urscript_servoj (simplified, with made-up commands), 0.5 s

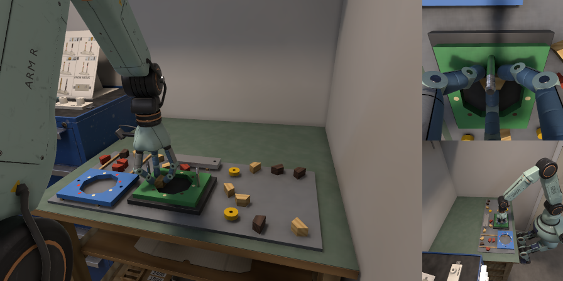R joints -9 14 115 -3 41 42, 400 60 52, 0 -1 -100, 86 -51 1, 23, tips 0 -19 145, 15 7 145, -20 11 147. Torso joints 190. Base. Camera -138 -256 417, 87 27 -41, 28 -96 -4
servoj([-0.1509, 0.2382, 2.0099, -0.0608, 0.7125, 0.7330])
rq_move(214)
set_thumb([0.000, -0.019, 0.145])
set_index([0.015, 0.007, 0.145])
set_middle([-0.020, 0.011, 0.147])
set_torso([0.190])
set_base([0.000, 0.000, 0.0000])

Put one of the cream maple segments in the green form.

servoj([-0.1512, 0.2385, 2.0094, -0.0596, 0.7124, 0.7321])
rq_move(186)
set_thumb([0.000, -0.027, 0.147])
set_index([0.023, 0.013, 0.146])
set_middle([-0.023, 0.013, 0.146])
